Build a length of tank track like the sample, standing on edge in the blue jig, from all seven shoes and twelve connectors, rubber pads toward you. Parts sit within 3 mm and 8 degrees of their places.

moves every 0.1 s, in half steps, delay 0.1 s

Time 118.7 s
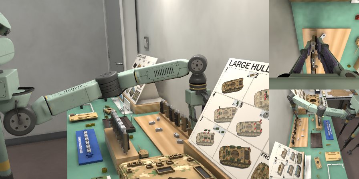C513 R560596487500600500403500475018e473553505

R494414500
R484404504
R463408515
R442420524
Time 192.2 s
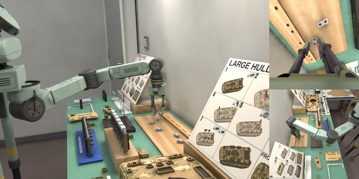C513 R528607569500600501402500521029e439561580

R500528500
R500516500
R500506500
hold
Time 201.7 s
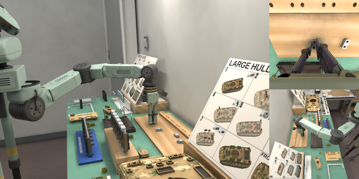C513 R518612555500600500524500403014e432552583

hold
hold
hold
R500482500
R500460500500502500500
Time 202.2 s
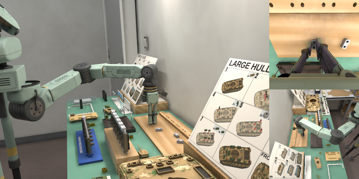C513 R518612555500600500524500403014e432552583

R500434500502506501500
R497416497502514501500
R478410490499530502500
R457414483499546502500
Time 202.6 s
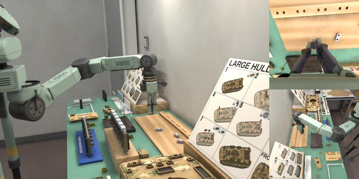C513 R517596554500600500516500401014e432546581

R432438474500556500500
R414462465500560500500
R405482461499558502500
R403492460499558504500
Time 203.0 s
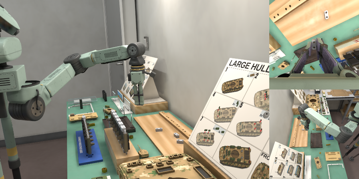C513 R502584548502600501474501404014e422540584

R401496460499560504500
R401498460499560504500
R399498459499562502500
R401496460499560502500
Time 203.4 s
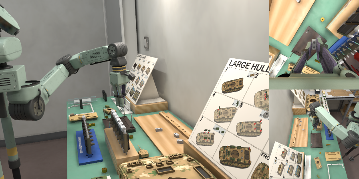C513 R478583538501600501430502429014e407542591

R399492459499560504500
R399488459499560504500e456500509
R399486459499552504500e453490506
R403486458499540504500e467498506
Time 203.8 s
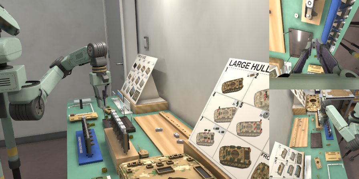C513 R456580529501600501407501464014e398543594

R416504464497524503500e473508507
R431524472e475512508
R457534483
R480538491499500502500
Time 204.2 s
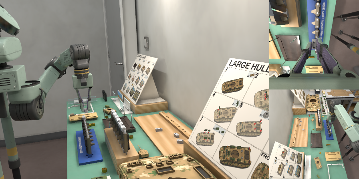C513 R442582523500600501403501475014e393544595

R495526497
hold
hold
hold
hold
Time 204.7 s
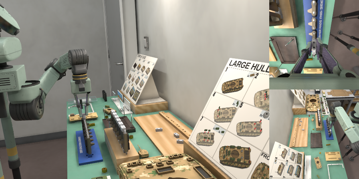C513 R440587522500600500403500475014e392546596

R500508500
R500516500
R500520500
R500520500
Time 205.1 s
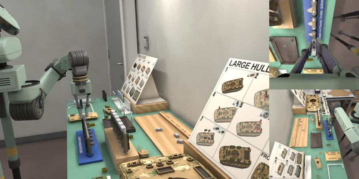C513 R440589522500600500403500475014e393547596

R500518500
R500516500
R500510500
hold
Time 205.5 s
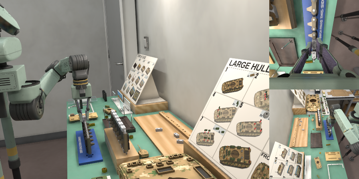C513 R440593522500600500403500475014e392549597

hold
R500502500500500500510
R500502500500500500508
hold
hold
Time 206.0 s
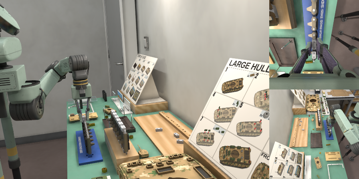C513 R440593522500600500403500475018e392549597

R500490500
R500472500
R513452497
R534434497
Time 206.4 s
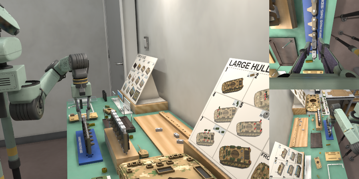C513 R441589522500600500403500474022e393546596

R560432493
R583444491500498500500
R598458489500498500506
R604472488501498498500
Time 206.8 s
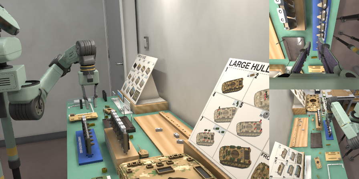C513 R456575521499600500403499474022e406538590

R605484486501496498500
R609492487
R609498487501498498500
R607506487
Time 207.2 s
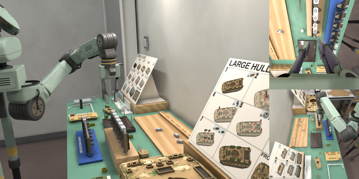C513 R476572518499600500404499472028e419535584

R606514489501498496500
R606522489501496496500
R604530488
R603538488501498498500
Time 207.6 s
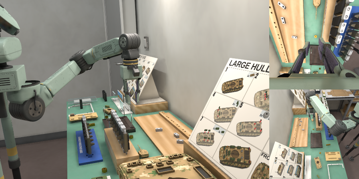C513 R502575516499600500405499470028e438537572

R600544489501498498500
R598552489501496498500
R594556489
R592560489
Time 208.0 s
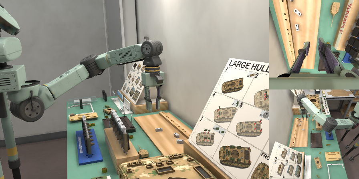C513 R521583514498600500405499468028e449541563

R583566491
R568576493
R547574496
R523558498
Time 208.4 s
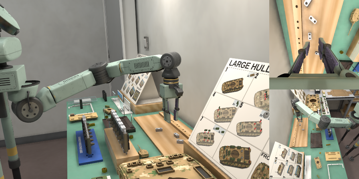C513 R540599512498600500405499468028e461552551

R509538498
R502518501
hold
hold
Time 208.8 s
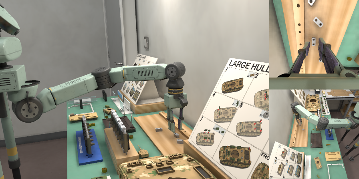C513 R542606511499600500405499468028e462554551

hold
hold
R500512500
R501524502500502500500
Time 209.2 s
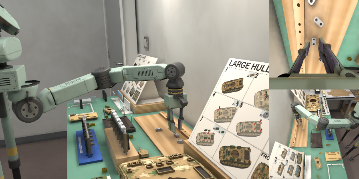C513 R542606511500600500405500468028e462554551

R501530502
R500528500
R500516500
R500504500
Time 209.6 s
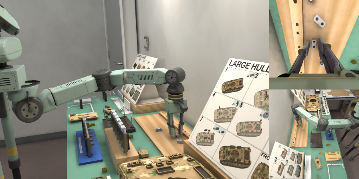C513 R542612512500600500405500469028e462557552

hold
R500500500500500500472
hold
hold
hold
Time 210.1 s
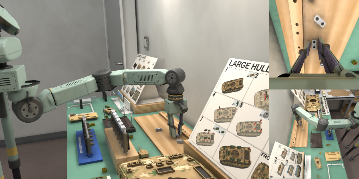C513 R542612512500600500405500469015e462557552

hold
hold
hold
hold
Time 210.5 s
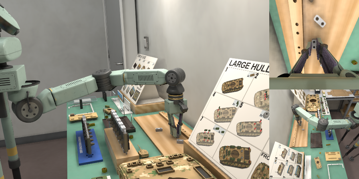C513 R542612512500600500405500469014e462557552

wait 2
R500482500
R496460499
R478436498
R458426501
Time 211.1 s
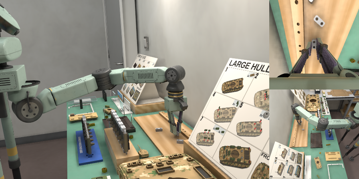C513 R541606512500600500405500469014e460553553

R439424505500502500500
R423426502
R415432502
R413436502499502502500
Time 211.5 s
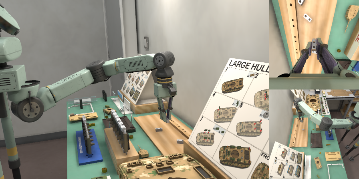C513 R527590512501600500405501469014e451544562

R409440501
R404444502499502502500
R402452503
R402460503499502504500
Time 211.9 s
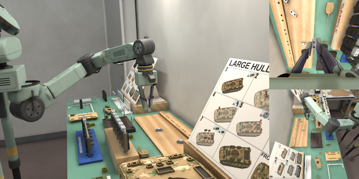C513 R507577512502600500404502471014e438536571

R398470502
R394478503499502502500
R390488502499502502500
R390496502499502504500
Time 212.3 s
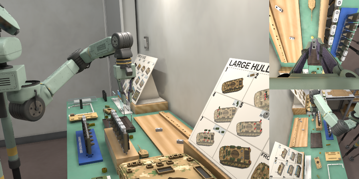C513 R484571513502600500404502472014e424533579

R390504502499502504500e436500533
R390508502499502504500e434504532
R390514502499502502500
R398522502
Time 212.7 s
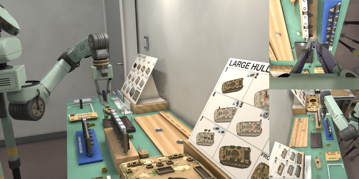C513 R460572513501600500404501474014e410534587

R417542503
R439560503
R465560501
R485546500
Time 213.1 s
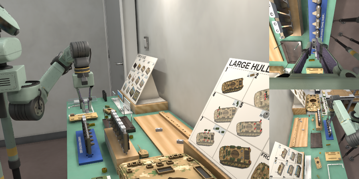C513 R444582513501600500403501474014e402540591

R496526499
hold
R500500500500502500500
hold
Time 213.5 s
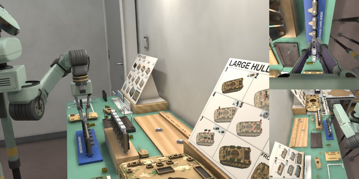C513 R443587513500600500403500474014e402541592

hold
R498508501
R498516501
R500518500
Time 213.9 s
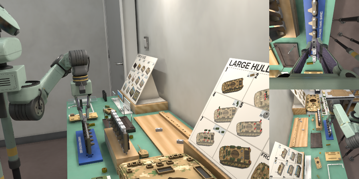C513 R443588513500600500403500475014e402542592

R500518500
R500520500
R500518500
R500510500
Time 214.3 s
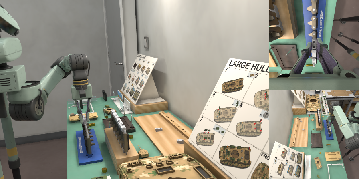C513 R443592513500600500403500475014e402543593

hold
hold
R500502500500500500510
R500502500500500500508
